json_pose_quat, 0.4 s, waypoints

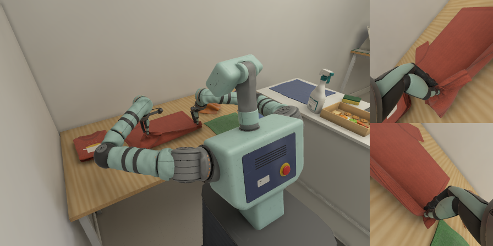R 576 -80 834, -21 0 -98, 98 0 -21, 0, tips 11 33 105, 19 41 105, 4 43 106. L 577 220 877, -22 0 -98, -98 0 22, 0, tips 13 -30 105, 18 -41 105, 4 -40 105. Base. Camera -327 466 1523, 74 -39 -55, -48 -87 -4
{"right": {"position": [0.576, -0.080, 0.834], "rotation": [0.076, -0.703, -0.703, 0.074], "gripper": 0.000, "thumb": [0.011, 0.033, 0.105], "index": [0.019, 0.041, 0.105], "middle": [0.004, 0.043, 0.106]}, "left": {"position": [0.577, 0.220, 0.877], "rotation": [0.078, 0.702, -0.703, -0.076], "gripper": 0.000, "thumb": [0.013, -0.030, 0.105], "index": [0.018, -0.041, 0.105], "middle": [0.004, -0.040, 0.105]}, "base": [0.000, 0.000, 0.000]}

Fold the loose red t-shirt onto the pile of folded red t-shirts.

{"right": {"position": [0.590, -0.080, 0.831], "rotation": [0.092, -0.701, -0.701, 0.089], "thumb": [0.018, 0.070, 0.084], "index": [0.014, 0.018, 0.092], "middle": [0.004, 0.030, 0.099]}, "left": {"position": [0.607, 0.220, 0.867], "rotation": [0.092, 0.700, -0.702, -0.091], "thumb": [0.017, -0.066, 0.085], "index": [0.015, -0.017, 0.091], "middle": [0.004, -0.030, 0.098]}}
